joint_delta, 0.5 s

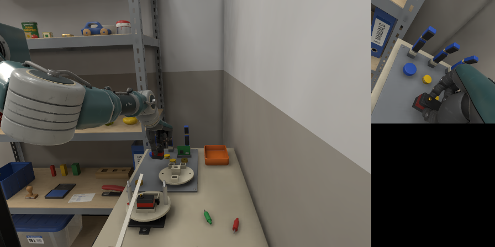R joints 66 50 -88 110 63 -43 10, 493 -54 70, 1 -1 -100, 57 82 0, 6, tips 15 32 124, 16 62 126, 6 44 68, -10 40 60, -21 39 55. Torso joints 813. Base. Camera 389 -794 397, 26 92 -30, 96 -29 -4

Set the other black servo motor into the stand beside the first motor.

R495712522516827514055494t501512496i502489497m500500496r500501497l500501497 B500500500
